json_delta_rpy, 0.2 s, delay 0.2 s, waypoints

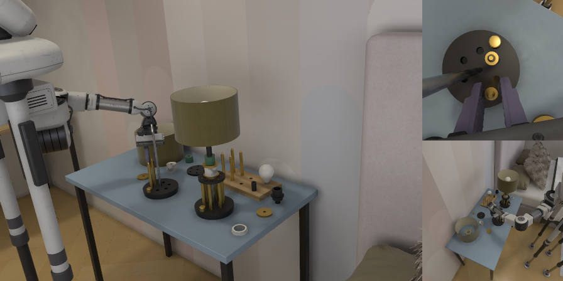R 677 113 122, -23 -22 -95, -68 73 0, 21. Base. Camera -259 -1215 802, 65 67 -35, 69 -72 -8

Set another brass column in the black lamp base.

{"arm": {"position": {"x": 21.0, "y": 0.3, "z": 47.6}, "rotation": {"roll": 0.1, "pitch": 0.7, "yaw": 0.1}}, "base": {"forward": 0.3, "left": -0.8, "turn_left": 0.0}}
